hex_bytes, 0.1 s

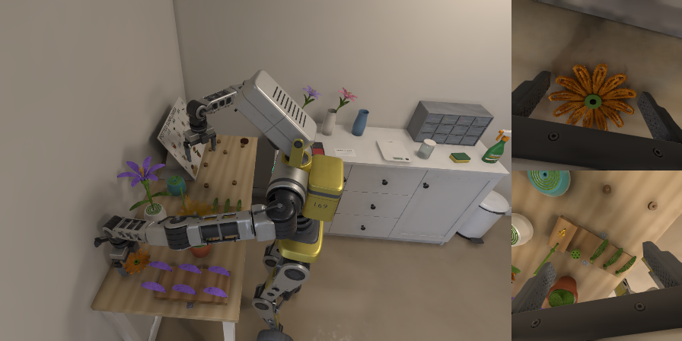R -200 750 946, 0 100 0, 76 0 65, 110. L -449 1011 594, 0 100 0, 7 0 100, 110. Base. Camera 1031, 3 66 75, 100 -4 0

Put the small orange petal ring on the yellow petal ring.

80080080080080080000580080080080080080029E800800800
